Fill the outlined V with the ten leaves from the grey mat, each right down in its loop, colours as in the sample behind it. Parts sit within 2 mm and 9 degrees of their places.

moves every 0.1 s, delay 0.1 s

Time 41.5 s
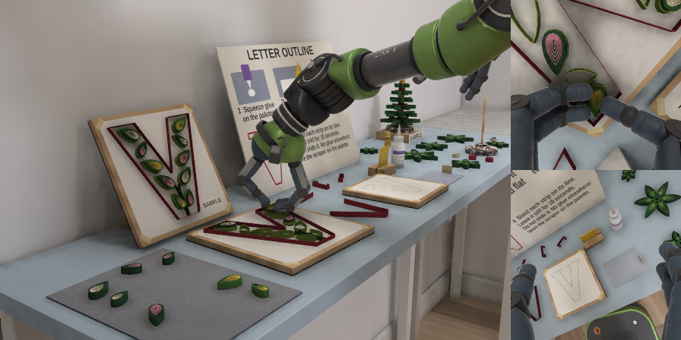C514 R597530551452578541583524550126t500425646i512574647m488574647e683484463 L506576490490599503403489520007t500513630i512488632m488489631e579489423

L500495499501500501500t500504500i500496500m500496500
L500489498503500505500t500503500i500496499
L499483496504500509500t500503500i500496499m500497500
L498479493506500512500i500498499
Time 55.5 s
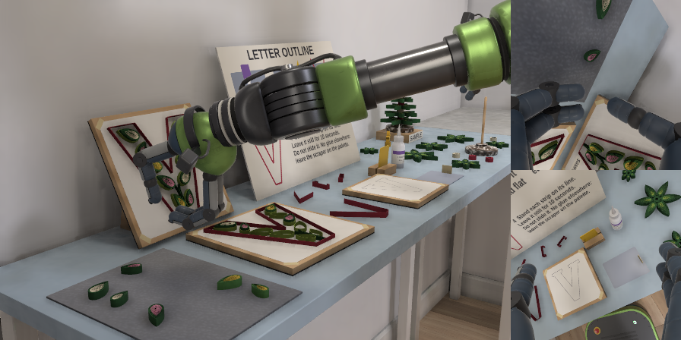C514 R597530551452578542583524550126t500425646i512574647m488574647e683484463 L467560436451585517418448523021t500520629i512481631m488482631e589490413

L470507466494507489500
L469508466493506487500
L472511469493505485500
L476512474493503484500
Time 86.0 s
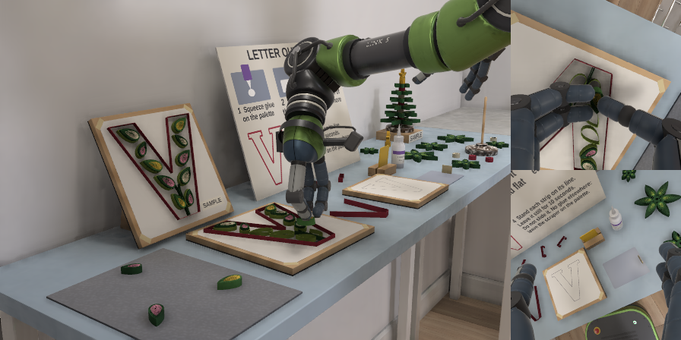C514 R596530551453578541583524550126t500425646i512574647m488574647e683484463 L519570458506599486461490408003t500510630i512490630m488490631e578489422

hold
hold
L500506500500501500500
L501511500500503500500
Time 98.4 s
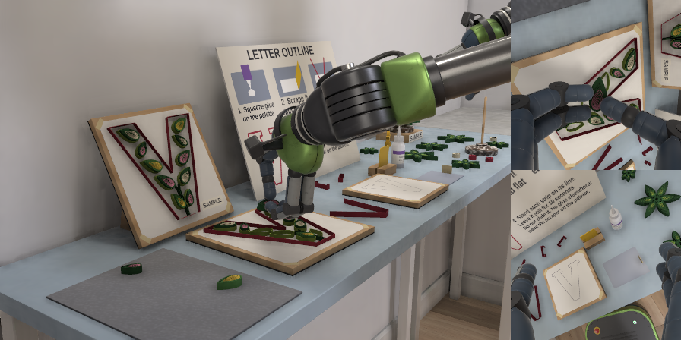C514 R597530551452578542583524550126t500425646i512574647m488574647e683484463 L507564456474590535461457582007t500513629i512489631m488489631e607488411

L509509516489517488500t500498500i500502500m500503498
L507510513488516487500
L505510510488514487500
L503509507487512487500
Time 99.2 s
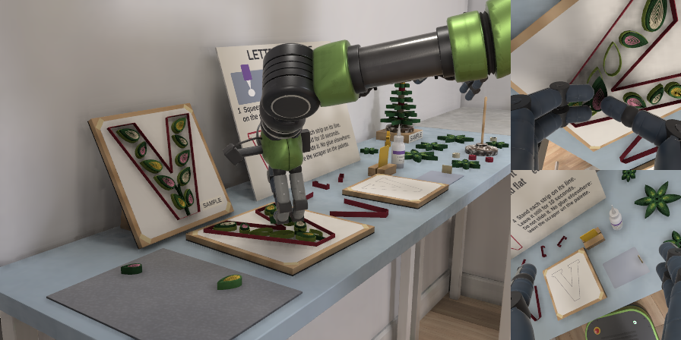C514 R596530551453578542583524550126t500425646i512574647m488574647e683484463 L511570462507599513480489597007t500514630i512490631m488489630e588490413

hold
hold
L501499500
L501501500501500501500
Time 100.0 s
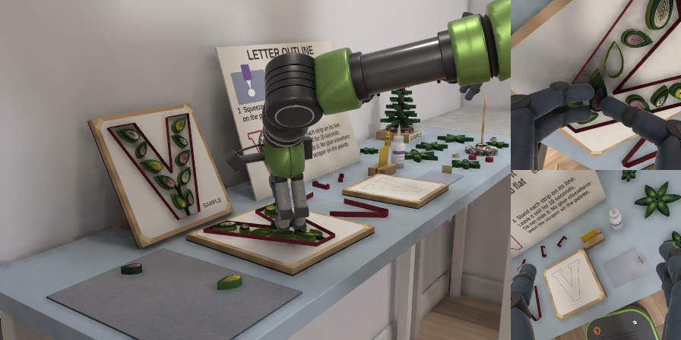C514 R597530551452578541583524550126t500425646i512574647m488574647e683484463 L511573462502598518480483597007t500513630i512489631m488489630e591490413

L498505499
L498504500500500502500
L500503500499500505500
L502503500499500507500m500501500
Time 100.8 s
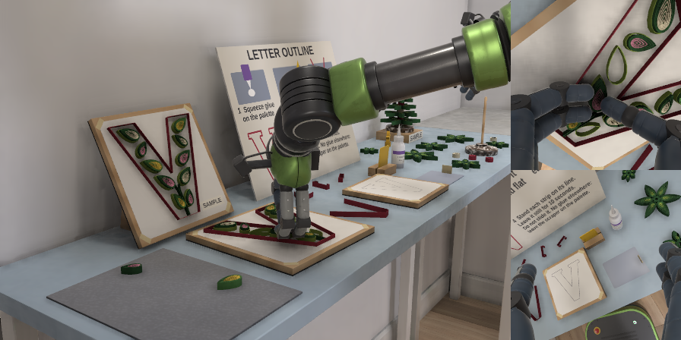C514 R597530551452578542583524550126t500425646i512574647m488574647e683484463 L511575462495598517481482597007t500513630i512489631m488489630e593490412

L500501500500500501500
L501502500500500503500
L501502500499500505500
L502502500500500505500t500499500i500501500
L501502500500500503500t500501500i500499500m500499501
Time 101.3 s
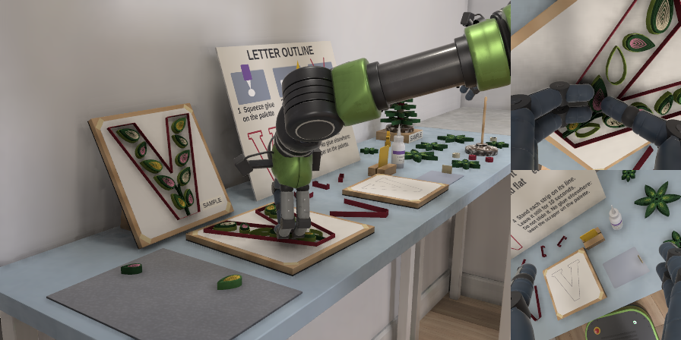C514 R597530551452578542583524550126t500425646i512574647m488574647e683484463 L511575462491598517482482597007t500514630i512490631m488490629e594490411

L501500500t500502500i500497500m500497501
L500497499500500501500t500503499i500496500m500495501
L500488496503498507500t500502500
L499479492506496514500t500503500i500496500m500495501
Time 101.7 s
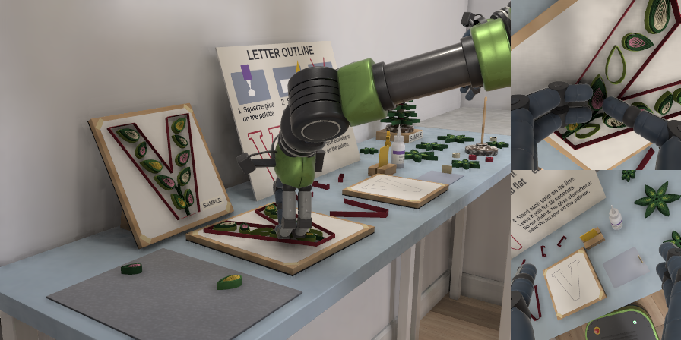C514 R597530551452578542583524550126t500425646i512574647m488574647e683484463 L511575462489598517482481597012t500516630i512487631m488487629e596489411

L497473485507494518500t500503500i500494500m500495501
L493473479507492519500
L489478472505488518500i500497499
L485483467504485515500
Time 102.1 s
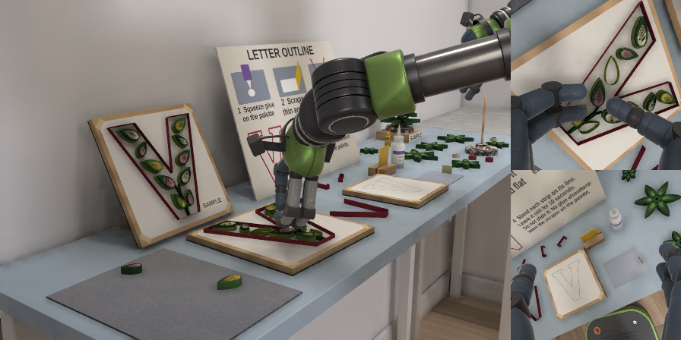C514 R597530551452578542583524550126t500425646i512574647m488574647e683484463 L509567457469592523480470593020t500519630i512482631m488482630e608487409

L482488462501482509500
L479491459498481503500
L478496458496482494500
L477500457496485487500
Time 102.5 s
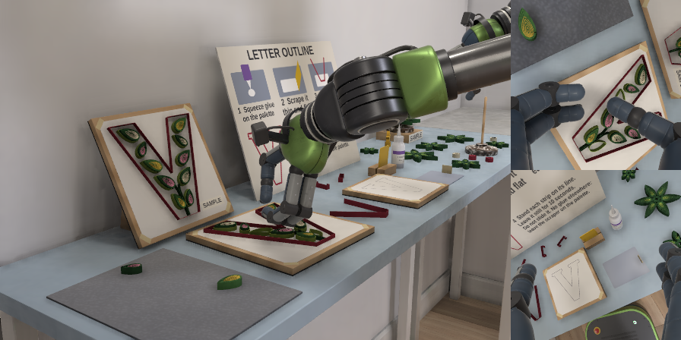C514 R597530551452578542583524550126t500425646i512574647m488574647e683484463 L502562444456589516464467587020t500519630i512481630m488482631e612486412

L478505459497489482500
L480510462498492479500
L483514468498495478500
L486516475498497478500
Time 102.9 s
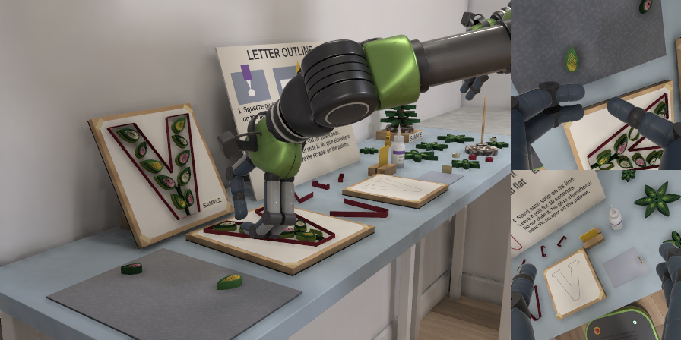C514 R597530551452578541583524550126t500425646i512574647m488574647e683484463 L495565430474596509448478583021t500519630i512481630m488482631e599489415

L491517483498498482500
L495516490499499486500
L499511496499499492500
hold
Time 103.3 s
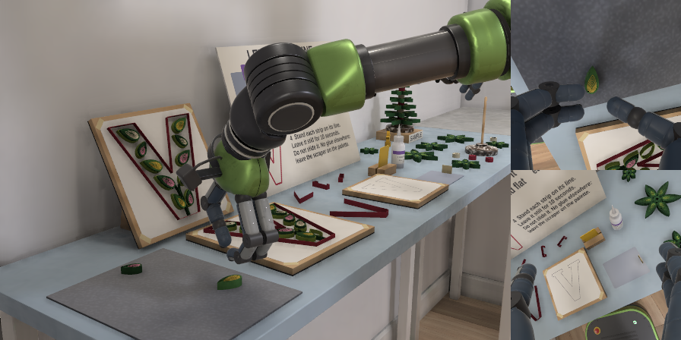C514 R596530550452578542583524550126t500425646i512574647m488574647e683484463 L492571424494600507443491582021t500519630i512481630m488482631e587490414

L501500500
hold
hold
L500508500
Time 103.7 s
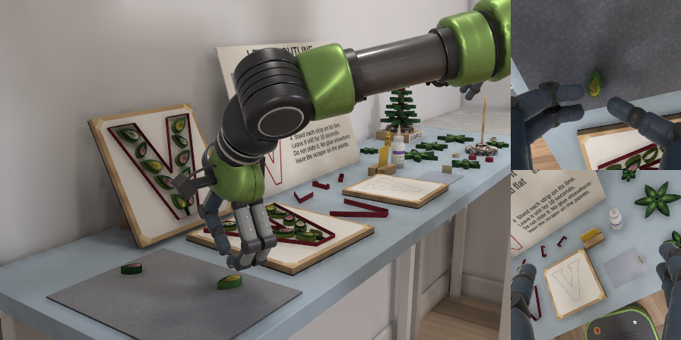C514 R597530551452578542583524550126t500425646i512574647m488574647e683484463 L492571424496600506442492581021t500519630i512481630m488482631e586490414

L500516500500501500500
L501519500
L501515500
L501509500
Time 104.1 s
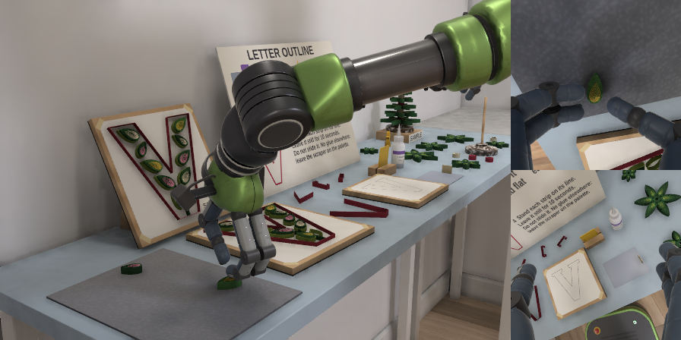C514 R597530551452578542583524550126t500425646i512574647m488574647e683484463 L492576424496600506443493582021t500519630i512481630m488482631e584490414

L501505499
L501502499
hold
hold
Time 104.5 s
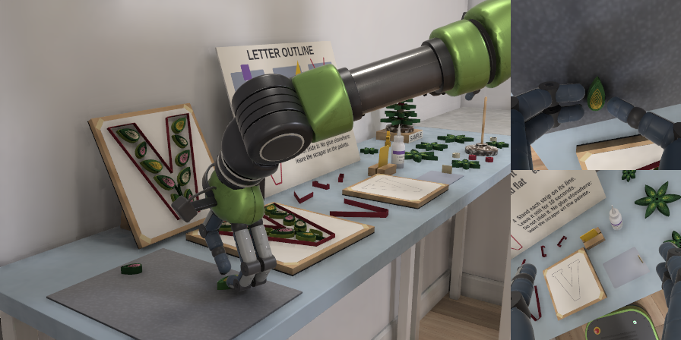C514 R597530551452578542583524550126t500425646i512574647m488574647e683484463 L492578424496600506443492582021t500519630i512481630m488482631e583490414

Lt500495500i500504500m500504500
Li500505500m500505500
L501500500t500495500m500505500
Lt500495500i500505500m500505500
Lt500495500i500505500m500505500
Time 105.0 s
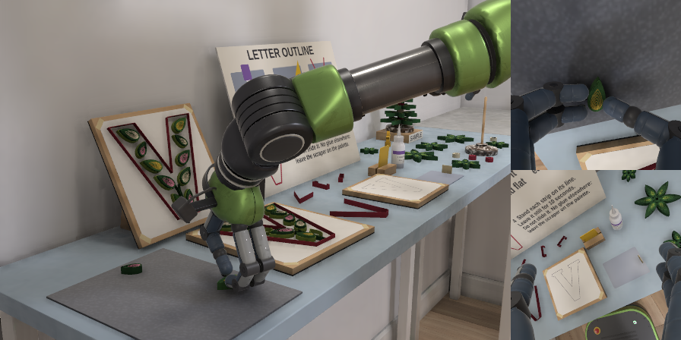C514 R597530551452578542583524550126t500425646i512574647m488574647e683484463 L492579424496600506443493582011t500514630i512486630m488486631e583490414

Lt500495500i500505500m500505500
Lt500499499i500500499m500501499
Lt500498498i500501498m500502498
hold
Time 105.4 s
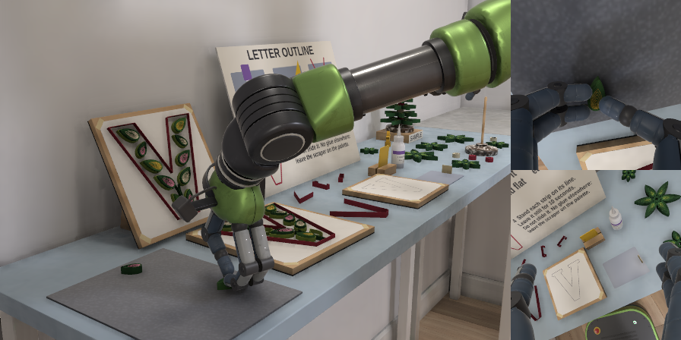C514 R597530551452578542583524550126t500425646i512574647m488574647e683484463 L492578424496600506443492582007t500512630i512488631m488488631e583490414

Lt500497498i500503499m500503498
Lt500497499
hold
hold
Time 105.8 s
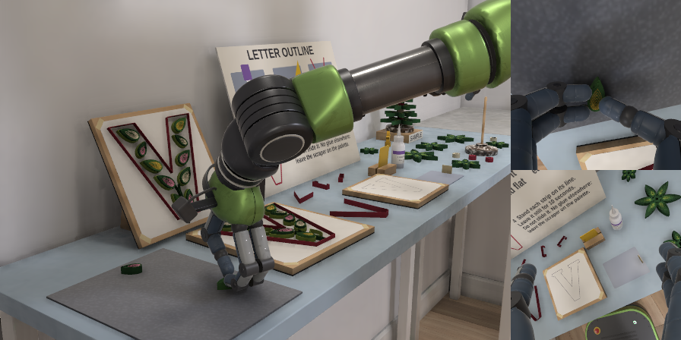C514 R597530551452578542583524550126t500425646i512574647m488574647e683484463 L492578424496600506443492582007t500512629i512488630m488487631e583490414

L501498500
L501494501500500501500
L502485503500501508500
L504476507501501515500
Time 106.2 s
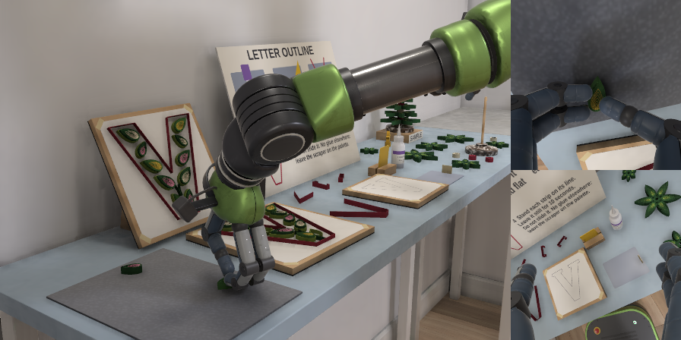C514 R596530551453578542583524550126t500425646i512574647m488574647e683484463 L492578424495600506443492582007t500512630i512488630m488488631e585490414

L508472514501501520500
L509472521502502522500
L511476529503503523500
L512480535504506521500
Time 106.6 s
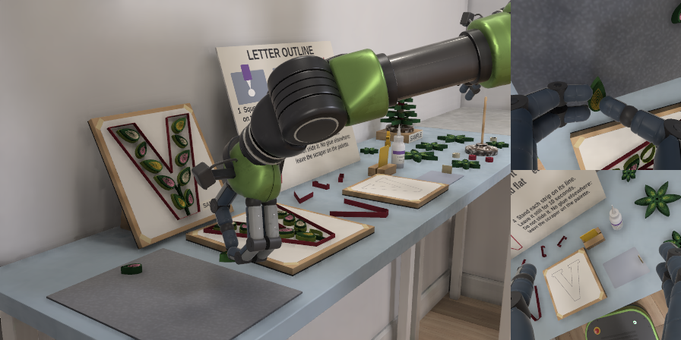C514 R597530551452578542583524550126t500425646i512574647m488574647e683484463 L494568429473596508448479583007t500512630i512488630m488488631e601489414

L513485540506509513500
L512489543507513504500
L511493545505513493500
L511497546502512486500
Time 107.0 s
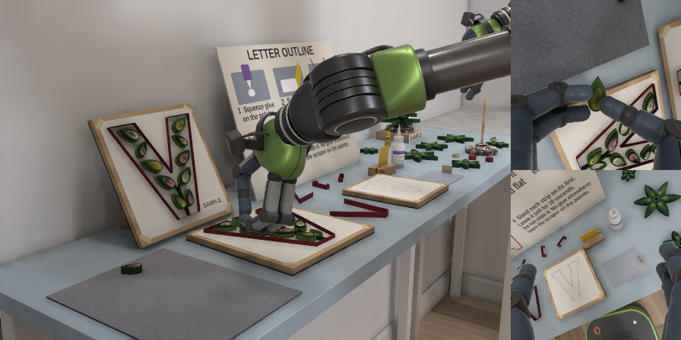C514 R597530551452578542583524550126t500425646i512574647m488574647e683484463 L498563443462591517461467586007t500512630i512488630m488488630e605488412

L510502544498509481500
L509506540496507479500
L507511533495505478500
L505513526495504479500
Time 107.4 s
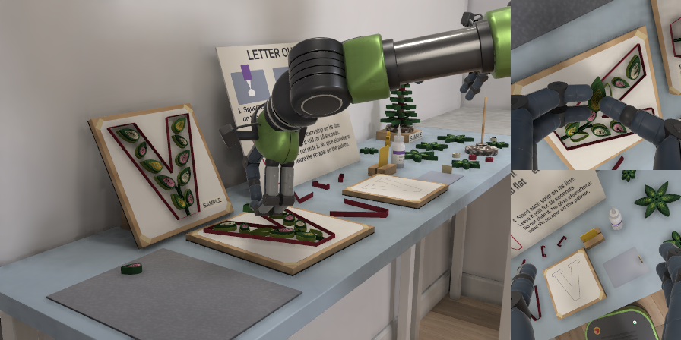C514 R597530551452578542583524550126t500425646i512574647m488574647e683484463 L501565458484597518465477591007t500512630i512488630m488488630e595490411

L503515517496503483500
L502514509497502487500t500496498i500502500m500502500
L501509504
L501504501
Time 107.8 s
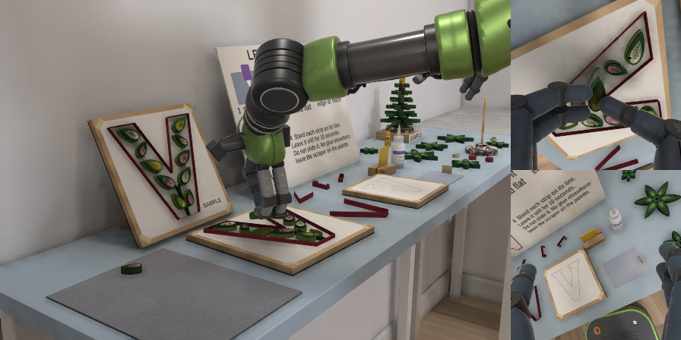C514 R596530551453578541583524550126t500425646i512574647m488574647e683484463 L503570464504599514464489593007t500512630i512488631m488488631e584490414

hold
hold
hold
L501505501499500500500
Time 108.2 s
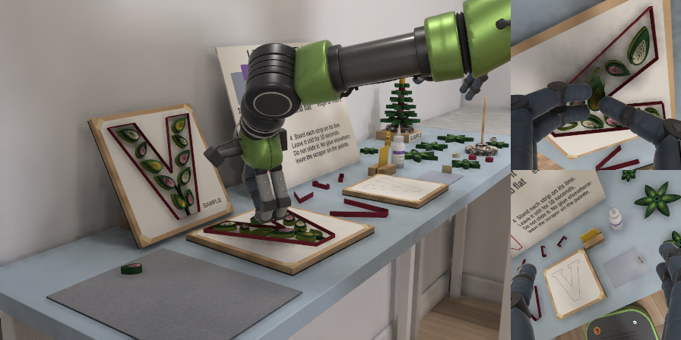C514 R597530551452578542583524550126t500425646i512574647m488574647e683484463 L503570464505599513464489593007t500512630i512488631m488487631e584490415

L501510503498500500500
L501511503
L500508501
L499505499499500501500
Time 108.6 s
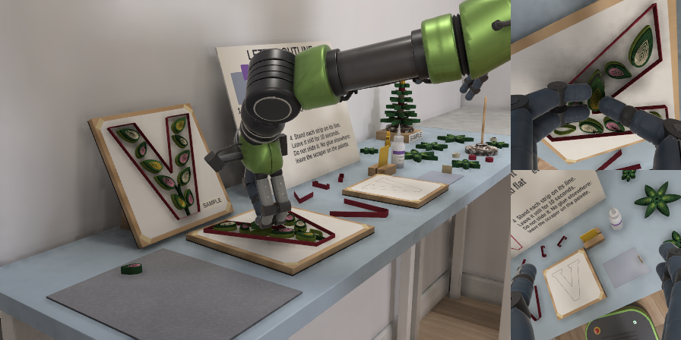C514 R597530551452578542583524550126t500425646i512574647m488574647e683484463 L503574465506599512464491593007t500512630i512488631m488487632e582490415

L498503499
L500503499498500504500
L502503500498500507500
L502502500498500507500
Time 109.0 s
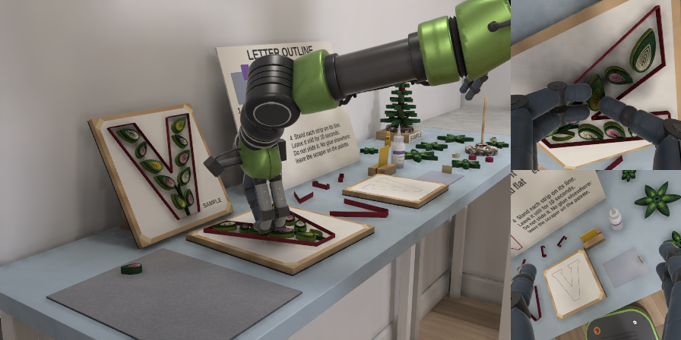C514 R597530551452578542583524550126t500425646i512574647m488574647e683484463 L502575465503599510464492593007t500512630i512487632m488487632e583490415

hold
hold
hold
hold
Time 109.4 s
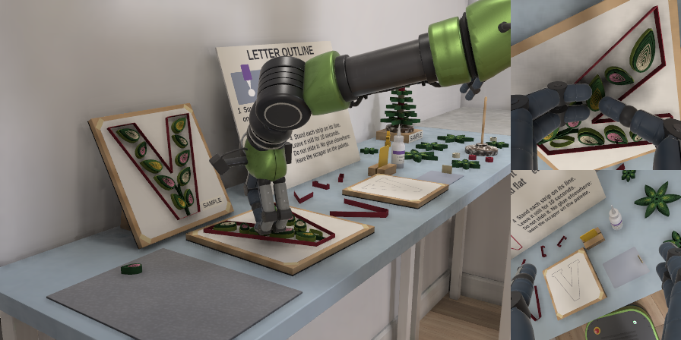C514 R597530551452578542583524550126t500425646i512574647m488574647e683484463 L503575465498600509465491593007t500512630i512488632m488487631e585490414

L502501500499500503500i500503498m500503499
L502501500498500505500t500498498i500502498m500502499
Lt500499500i500501500m500501500
Lt500501500i500499500m500499500
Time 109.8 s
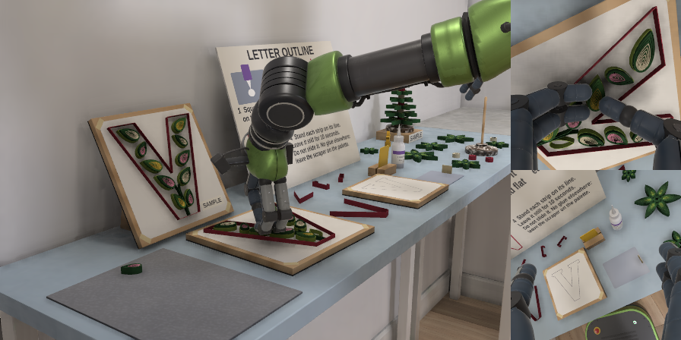C514 R597530551452578542583524550126t500425646i512574647m488574647e683484463 L503576465495600507465491593007t500512630i512488631m488488631e586490414

L501499500500500501500t500502500i500497501m500497501
L501497499501500502500t500504500i500496501m500495501
L500488498504500507500i500497500
L498480496507500513500t500503500i500497500m500495501
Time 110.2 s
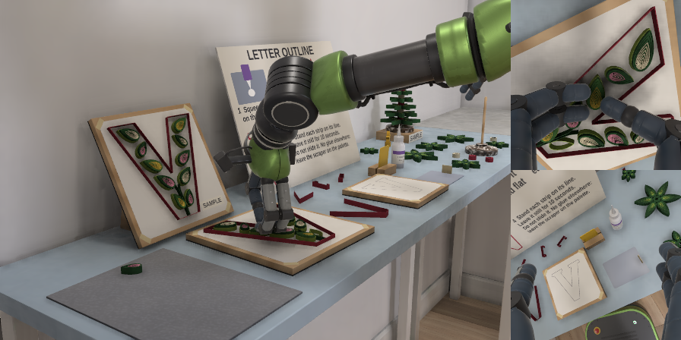C514 R597530551453578541583524550126t500425646i512574647m488574647e683484463 L503575465493599507465490593012t500515630i512485632m488485631e588490413

L494475492510500518500t500503500m500498500
L490475489510500520500i500499499m500500499
L485478486510500521500
L480481483508500522500
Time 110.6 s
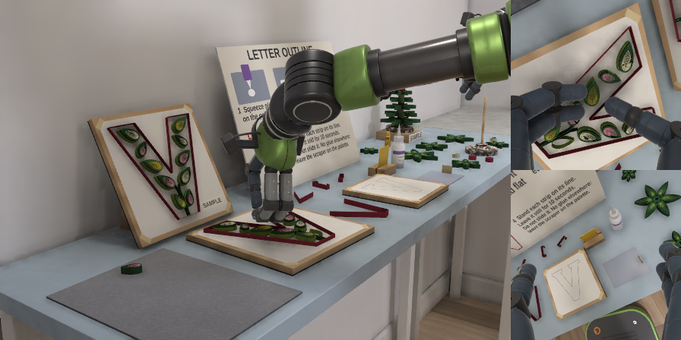C514 R597530551452578542583524550126t500425646i512574647m488574647e683484463 L500567463473595518469474591018t500518630i512483631m488483631e598489410

L475485480507500522500
L472487478504499523500
L469490477500499522500
L467492476496499520500
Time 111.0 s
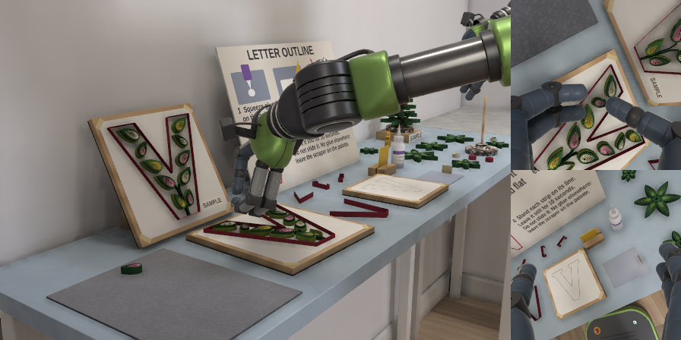C514 R597530551452578541583524550126t500425646i512574647m488574647e683484463 L491562456450583525477460589018t500518630i512483631m488483631e600489411

L464495476491499511500
L463497476488500500500
L461500476488500489500
L461503475490501482500
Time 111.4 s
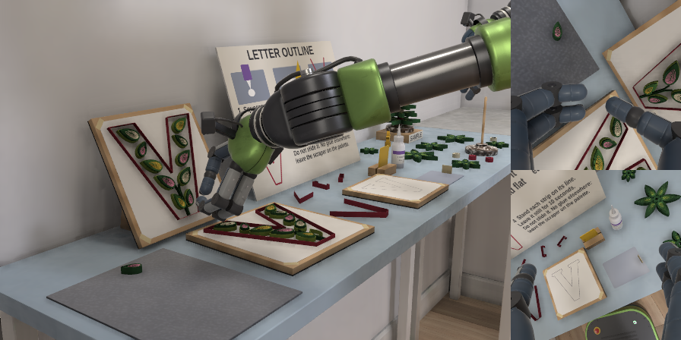C514 R597530551452578542583524550126t500425646i512574647m488574647e683484463 L478560448441579517481467592018t500518630i512483631m488483631e592490413

L462506475493501479500
L465509476495501477500
L470511479496501477500
L475513482497501477500
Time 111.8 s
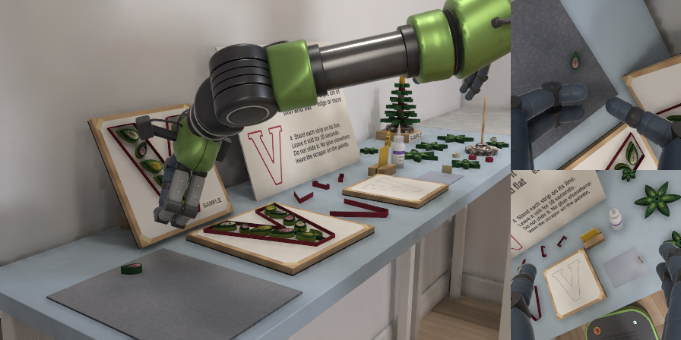C514 R596530551452578541583524550126t500425646i512574647m488574647e683484463 L466563440462592511476479595018t500518630i512483631m488483631e570489414

L481514487498501477500
L485515491498501477500
L490514494498501481500
L495512496498500486500
